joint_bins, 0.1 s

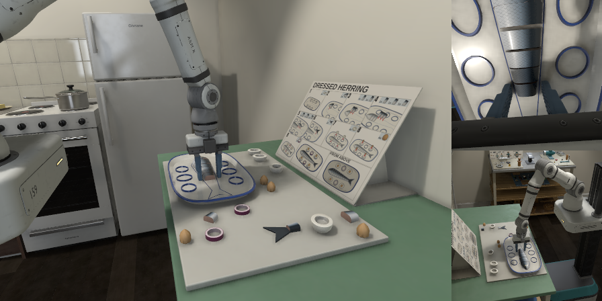R joints -26 50 109 0 21 -62, 511 218 32, 1 0 -100, 100 -3 1, 45. Torso joints 590. Camera 350 -506 327, 27 92 -29, 95 -29 -4

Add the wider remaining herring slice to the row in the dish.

128 127 128 128 129 128 106 128
